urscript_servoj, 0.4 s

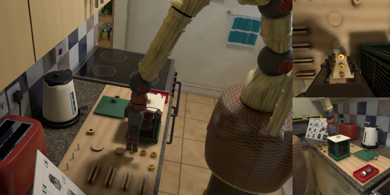R joints -35 22 43 93 0 22 20, 444 291 974, 1 0 -100, 26 -97 0, 40. Torso joints 423. Camera 115 1074 1738, 30 -79 -54, -90 -42 11
servoj([-0.6124, 0.3753, 0.7561, 1.6187, -0.0014, 0.3788, 0.3495])
rq_move(177)
set_torso([0.423])

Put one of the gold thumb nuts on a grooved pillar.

servoj([-0.6126, 0.4275, 0.7741, 1.5876, -0.0018, 0.3405, 0.3499])
